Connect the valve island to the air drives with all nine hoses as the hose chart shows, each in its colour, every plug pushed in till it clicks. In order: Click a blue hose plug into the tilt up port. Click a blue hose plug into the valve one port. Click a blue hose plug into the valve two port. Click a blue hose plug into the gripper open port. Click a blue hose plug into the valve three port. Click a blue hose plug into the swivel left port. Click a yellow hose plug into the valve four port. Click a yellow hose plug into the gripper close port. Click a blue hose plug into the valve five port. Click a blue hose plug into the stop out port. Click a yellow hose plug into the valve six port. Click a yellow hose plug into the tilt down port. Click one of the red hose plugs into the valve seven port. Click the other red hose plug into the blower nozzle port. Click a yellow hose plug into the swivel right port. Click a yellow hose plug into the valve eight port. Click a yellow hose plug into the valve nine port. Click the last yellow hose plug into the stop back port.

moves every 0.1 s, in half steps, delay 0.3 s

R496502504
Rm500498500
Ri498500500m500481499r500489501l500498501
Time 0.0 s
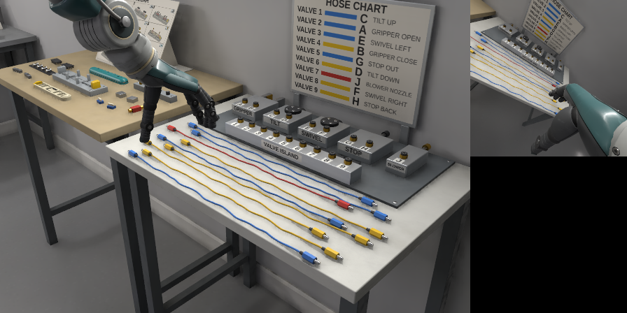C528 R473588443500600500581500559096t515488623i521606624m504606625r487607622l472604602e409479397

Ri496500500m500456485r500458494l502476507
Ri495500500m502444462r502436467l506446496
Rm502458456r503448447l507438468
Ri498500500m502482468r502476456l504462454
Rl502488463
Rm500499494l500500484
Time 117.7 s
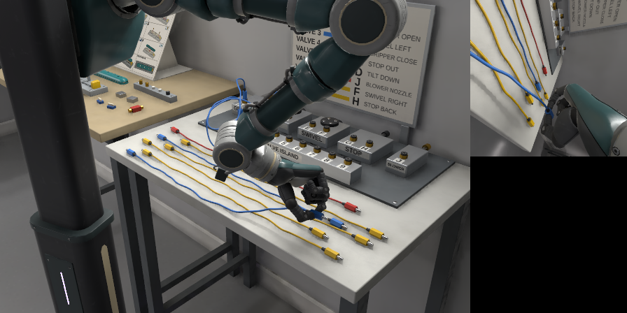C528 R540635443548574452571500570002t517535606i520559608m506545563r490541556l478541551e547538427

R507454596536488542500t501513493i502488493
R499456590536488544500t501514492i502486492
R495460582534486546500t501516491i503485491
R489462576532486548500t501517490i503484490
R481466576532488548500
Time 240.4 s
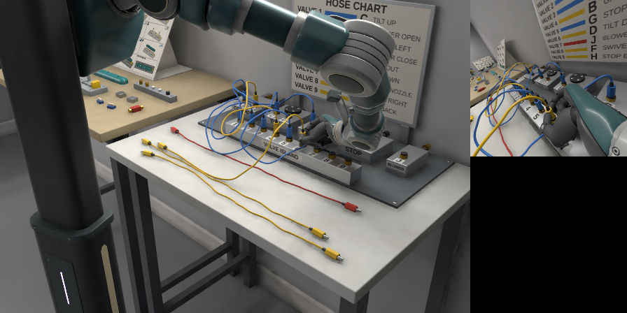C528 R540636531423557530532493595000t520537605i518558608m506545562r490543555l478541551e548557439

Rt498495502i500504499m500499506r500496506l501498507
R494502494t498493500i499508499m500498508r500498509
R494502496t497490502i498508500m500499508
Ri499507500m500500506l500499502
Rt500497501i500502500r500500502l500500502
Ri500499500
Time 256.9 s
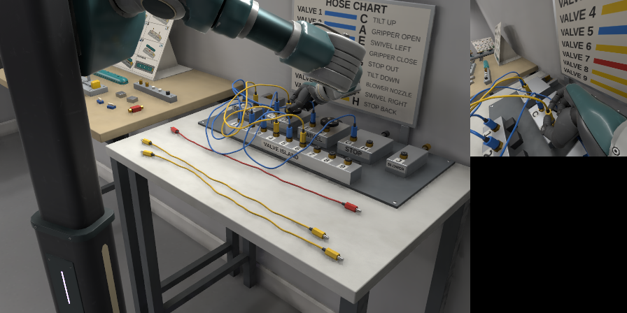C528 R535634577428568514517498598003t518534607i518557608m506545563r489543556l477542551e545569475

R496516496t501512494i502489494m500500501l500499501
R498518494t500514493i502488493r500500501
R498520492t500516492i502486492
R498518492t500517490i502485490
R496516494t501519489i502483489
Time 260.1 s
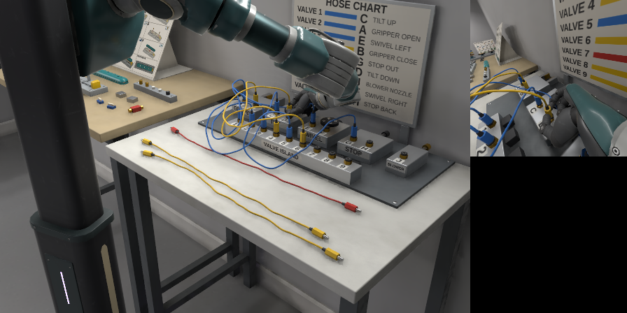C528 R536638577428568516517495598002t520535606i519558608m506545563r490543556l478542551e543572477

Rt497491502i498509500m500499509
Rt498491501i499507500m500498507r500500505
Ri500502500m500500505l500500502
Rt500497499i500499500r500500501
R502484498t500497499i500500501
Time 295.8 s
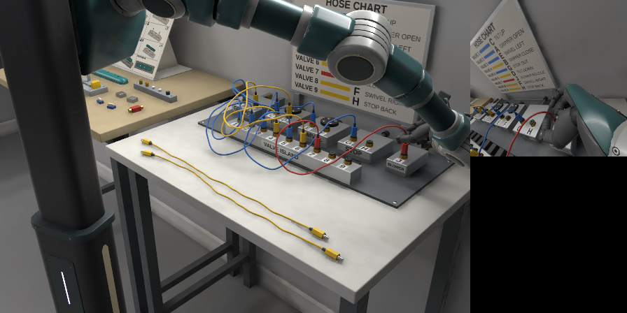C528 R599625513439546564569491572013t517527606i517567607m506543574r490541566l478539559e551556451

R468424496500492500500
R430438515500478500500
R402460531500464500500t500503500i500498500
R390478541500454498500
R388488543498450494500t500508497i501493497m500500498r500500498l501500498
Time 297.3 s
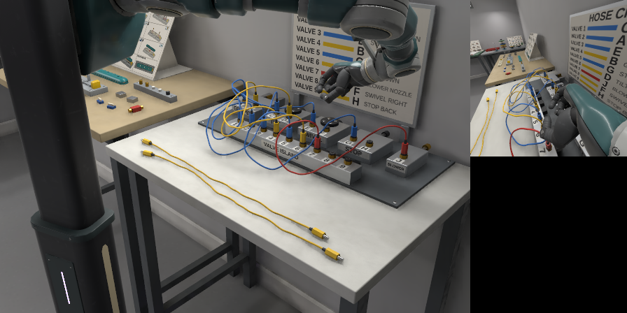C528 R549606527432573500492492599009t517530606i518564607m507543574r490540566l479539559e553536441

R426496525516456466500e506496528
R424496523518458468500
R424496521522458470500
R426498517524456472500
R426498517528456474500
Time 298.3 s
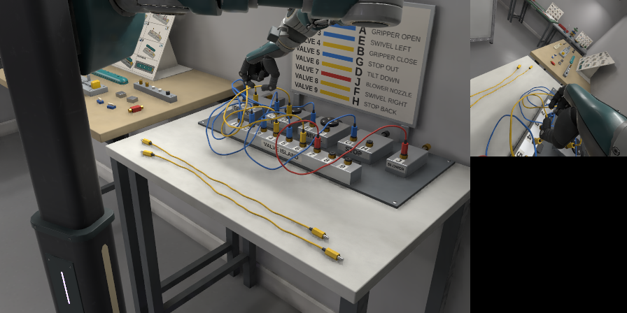C528 R511606541496600501417496556011t517529607i517565608m507543574r490540566l479539559e555535455

R420500513534456490500e500510534
R420500513534456494500e498512536
R418500513534456498500e496516538
R416500513534454500500e494524540
R412500513534454502500e490526548
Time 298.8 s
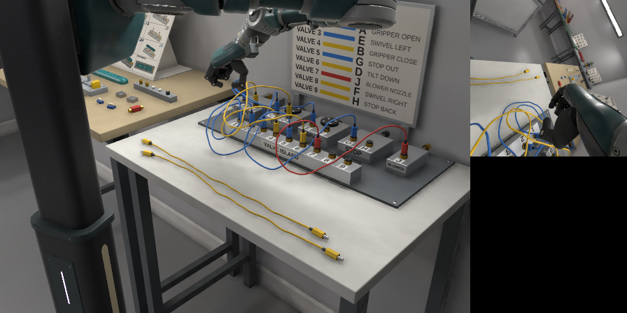C528 R491606546503595532401498517011t517529607i517565608m507543574r490540566l479539559e555538464

R410502515534454506500
R406504517530452508500
R400510517526452508500
R398528519516450506500
R402550519506450502500
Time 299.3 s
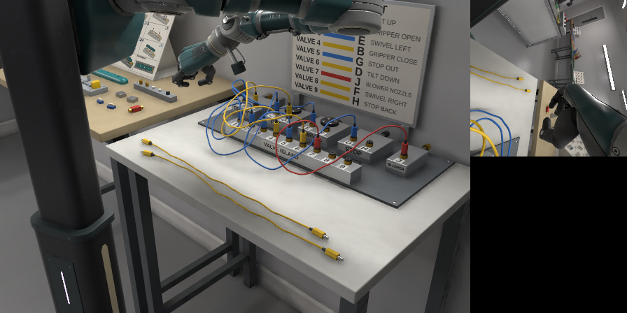C528 R468606552484580558403499474011t517529607i517565608m507543574r490540566l479539559e553544478

R416576517500456500500
R434592515500462500500
R454596508500478500500
R468588504500492500500
R478572502
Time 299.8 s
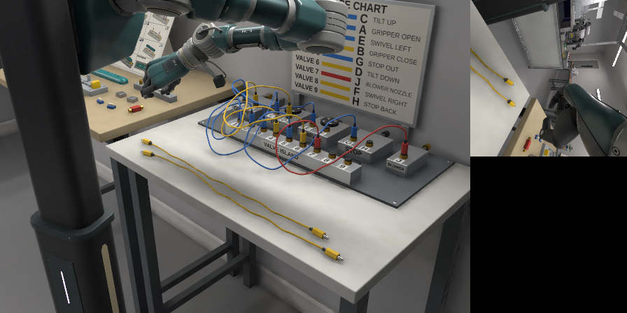C528 R442616557455572553424500435011t517529607i517565608m507543574r490540566l479539559e541560500

R484552504
R490528504
hold
hold
hold
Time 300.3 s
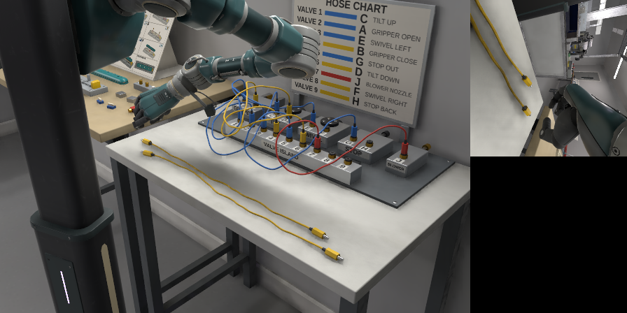C528 R434637559450572548431500428011t517529607i517565608m507543574r490540566l479539559e530573505

hold
hold
R500502500
hold
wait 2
R494516502500494500500
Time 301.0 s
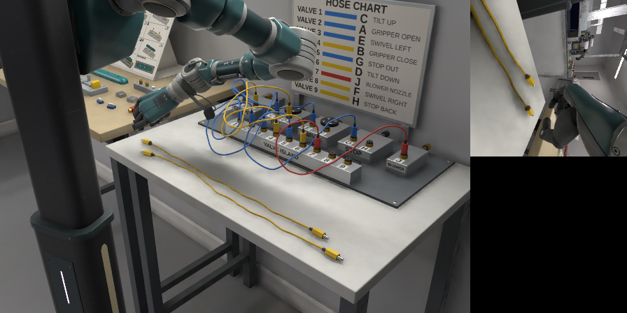C528 R434639559450572548431500428011t517529607i517565608m507543574r490540566l479539559e529574506

R494534504500490500500
R492544504500490500500
R494544502500492500500
R496536500500494500500
R498526500
R498512500
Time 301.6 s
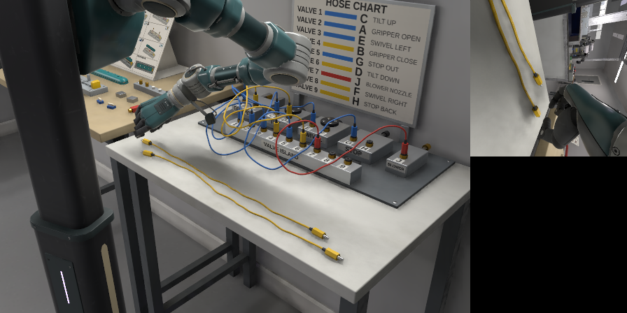C528 R433645560447572545435500424011t517529607i517565608m507543574r490540566l479539559e526577507

hold
hold
R498504498
R498510498
R496510498
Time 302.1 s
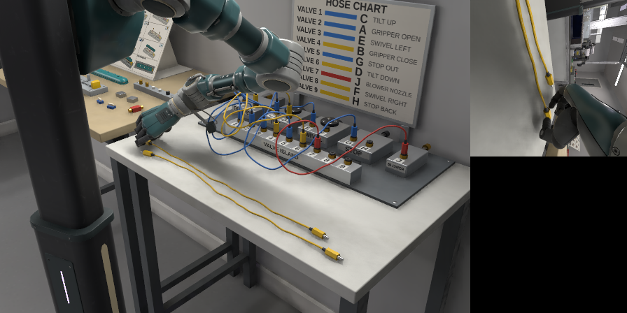C528 R433651560446572544437500423011t517529607i517565608m507543574r490540566l479539559e523580507

hold
R498506500t501505500i501495500
hold
hold
R500508500i500496500
Ri500496500
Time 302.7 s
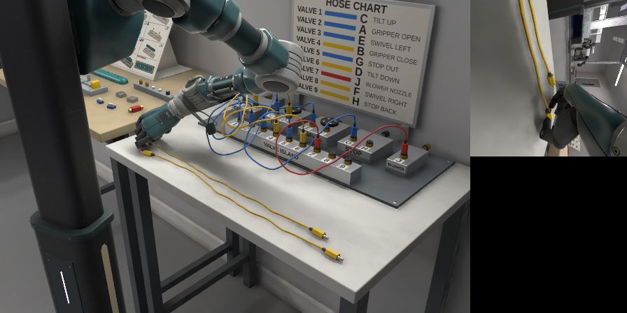C528 R432652560446572544437500423010t517529606i518565607m507543574r490540566l479539559e522581507

Rt501497500i500500501
Rt501504498i501495498m500500499r500500499l500500499
Rt502511494i502489494m500500497r500500497l500500497
Rt502516491i503484491
Rt502515492m500500497r500500497
Rt502516491i503483491m500500497r500500497l501501498
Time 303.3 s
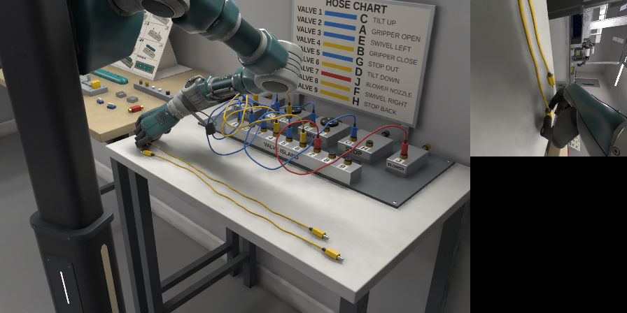C528 R432652560446572544437499423004t517533605i518560607m507543573r490540565l479539559e522581507

Rm500500497l501501498
Rm500500497r500500497l501501498
Rt502516491i502485492m500500497r500500497l500500498
hold
R502492500m500500497r499501498l500500498
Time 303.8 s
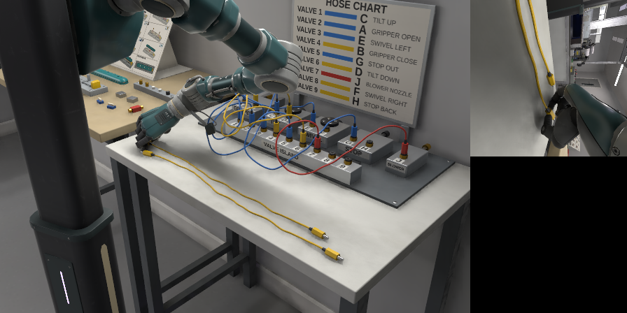C528 R432652560446572544437499423001t517535605i519559606m507543568r491540561l479540555e522581507

R502466498
R504432498500504498500t502514492i502486492m500501498r500501498l500501498
R510406494498508496500t502509495i502490495m500501498r500501498
R514390492494518492500t501505497i500493497
R518382492486532486500m500501498r499501499l500501499
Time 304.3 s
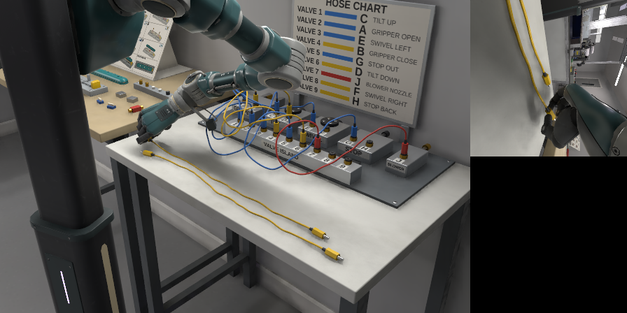C528 R433647560446572544436500423000t517536605i519559607m507544564r490541557l479541552e524579507

R524384490480544482500t501508496i499492496m500501499r499502500
R530392490476548482500t501508497i501493497
R540408488472550484500t501510495i502491495r500501500
R554428490470550486500t501511494i502490494
R566448489470550488500t501513493i502488493m500500501e532432468
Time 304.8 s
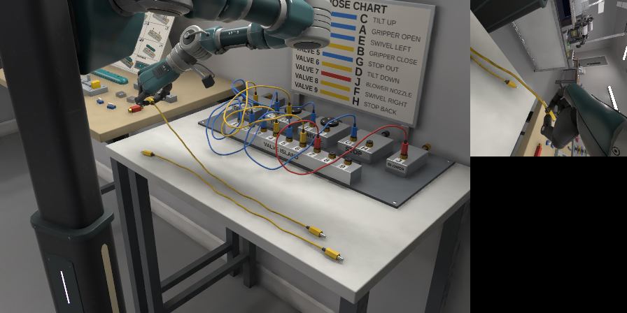C528 R440618558467582547418500442002t518535605i518558607m507545562r490543556l478542551e537558508

R570468491470550490500t502515492i503486492
R570482493468550494500t502513493i503488493
R570492495468550496500t501512494i502489494
R570496497468548498500t500507497i501493497m500500499r500500499
R570496497470548502500t500506497i499494497
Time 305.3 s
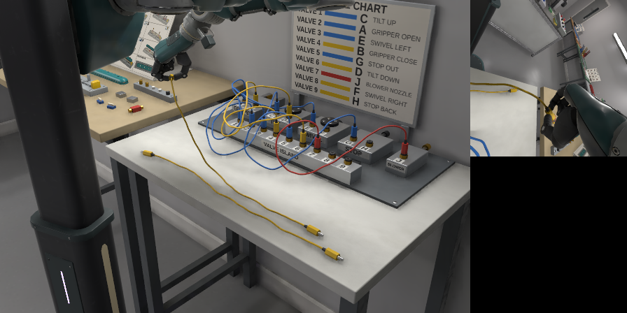C528 R457603555495595531401500485002t518535605i518558607m507545563r490543556l478542550e546537502

R570496499470550504500
R570496499470550506500
R572498501470548510500
R574498501472548514500
R574498501474548516500
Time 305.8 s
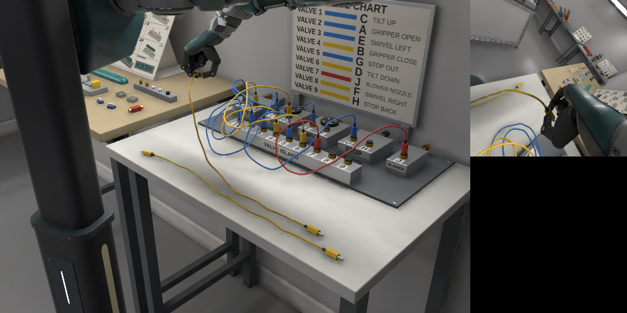C528 R477602553500600502405500530002t518535606i518558607m507545562r490543555l478542550e552533490

R576500501476550516500
R578500501476550518500
R580502499478548522500
R582502499482548524500
R584502497484548524500
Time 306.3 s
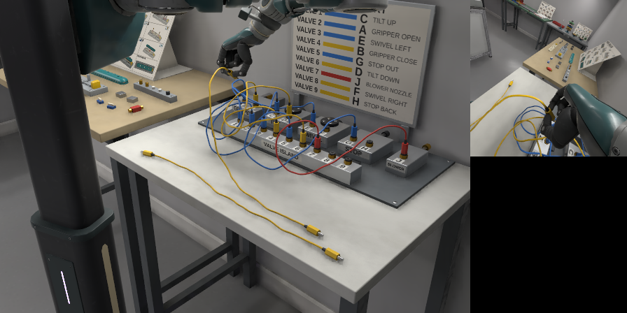C528 R498602553481596481428499569002t518535606i518558607m507545562r490543555l478542550e555534476

R588504497486548526500
R590506497488550528500
R594506495492550528500
R598506491494550528500
R604510489496550528500
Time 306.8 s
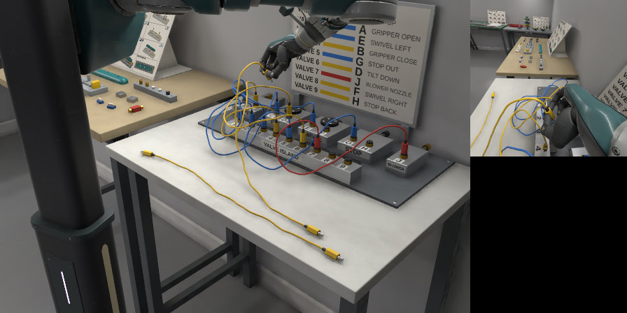C528 R520602553450585482466499594002t518535606i518558607m507545562r490543555l478542550e556536463

R610516489500550528500
R610530489502548526500t500508496i501493496m500500501r500500501
R604550487504546518500e498526504
R586568489502534510500t501510495i502491495
R564574493502518504500t501511494i502489494
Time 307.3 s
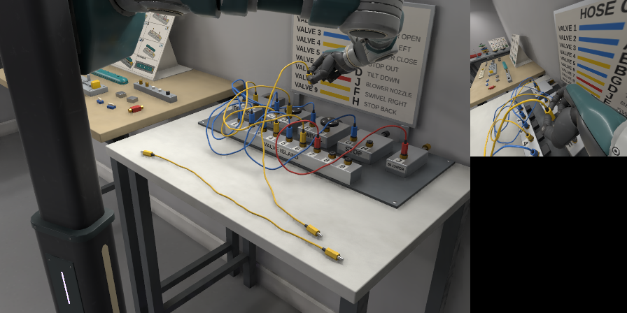C528 R548605551427567509512499599002t518535606i518558607m507545562r490543555l478542550e555539454

R542572496t501513493i502488493
R526558498t502515492i503486492
R514538498t502516490i503485490
hold
Rt501513493i503487493m500500499r500500499
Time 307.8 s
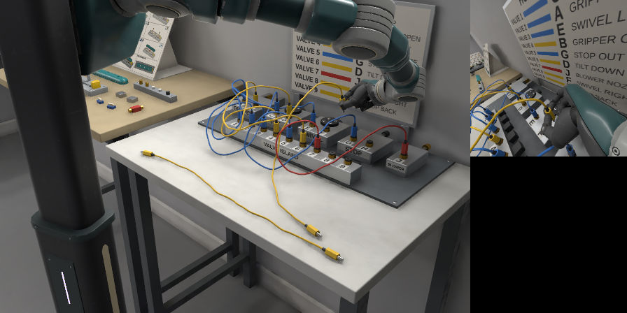C528 R567621550426562526532499595002t518535606i518558607m507545563r490543556l478542550e554549460

R496498498t500509496i501491496r500501499
Rt500508497i501492497
hold
hold
R480504504504500504500
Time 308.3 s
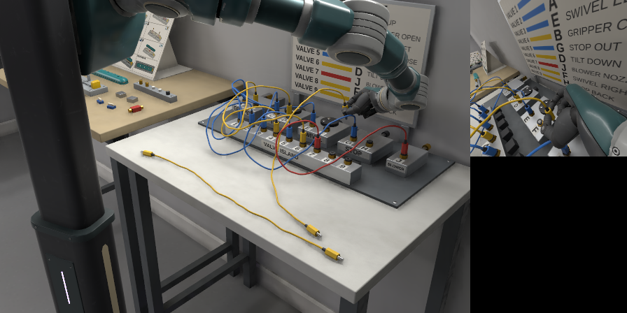C528 R570626549426562526532499595002t518535606i518558607m507545562r490543555l478542550e553553464

R464510508508500510500
R454516512510500514500
R454518512512500512500
R464520508508500508500
R474518504
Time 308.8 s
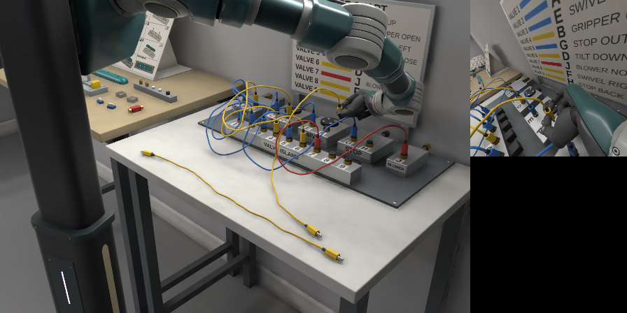C528 R565627551423558528532497595002t518535606i518558608m507545562r490544555l478542550e552554464

R488510502
R494502500
hold
hold
hold
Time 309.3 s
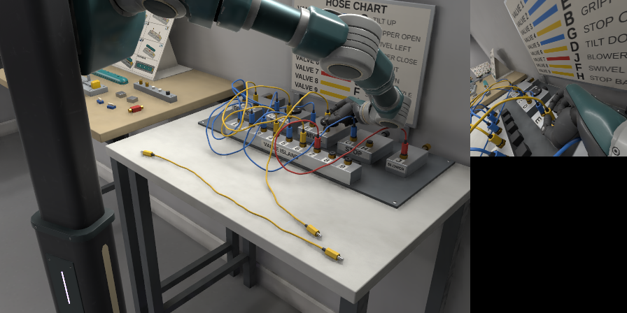C528 R559632553420552530532494594002t518535606i518558608m507545562r490544555l478542550e550560466

hold
hold
R496496498
hold
hold
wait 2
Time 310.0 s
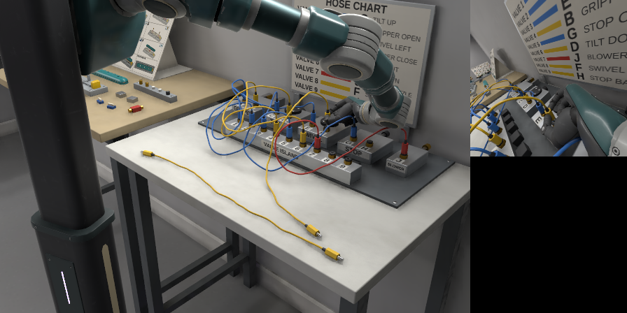C528 R559632553420552530532494594002t518535606i518558608m507545562r490544555l478542550e550560465

hold
R498500498
R498502500
R496506502
R494506504
R494506504
R496508500
R496508498
R496510498t500511495i502490495m500500501
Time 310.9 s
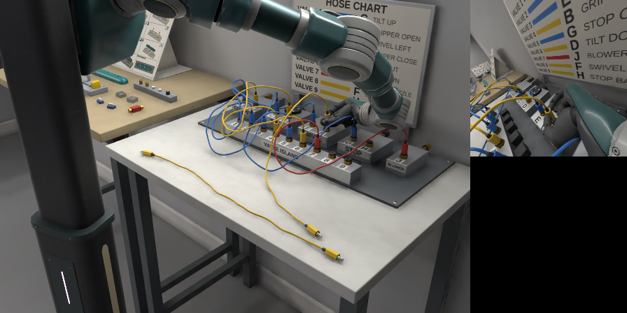C528 R559633553420552530532494595002t518535606i518558608m507545562r490544555l478542550e550561466

R496512498t500513494i502488494
R498498498t501515492i503486492
R496496498t501516491i503485491
hold
hold
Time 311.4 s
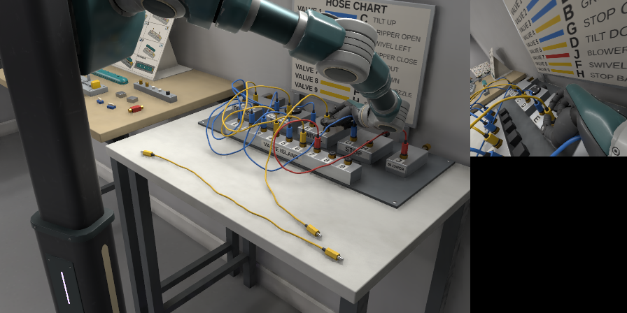C528 R559634554420552531532494594002t519535606i518557607m507545563r490544555l478542550e549562468

hold
hold
R496498498504500498500t501515492i502486492
R494500496508500496500t500511495i501490495m500500499
R494504496t500509496i501492496
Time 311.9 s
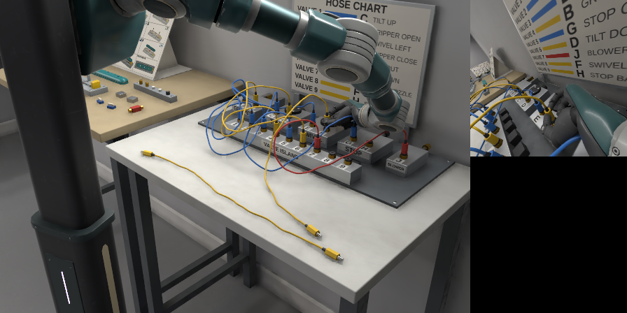C528 R559634554420552530532494594002t519535606i519557608m507545563r490544555l478542550e549562467

R496510496502500500500t500510495i501491495
R496516496t500512494i502489494
R496520494t501514493i503487493m500500501
R496520492t501515492i503486492
R496520490t500517491i503484490
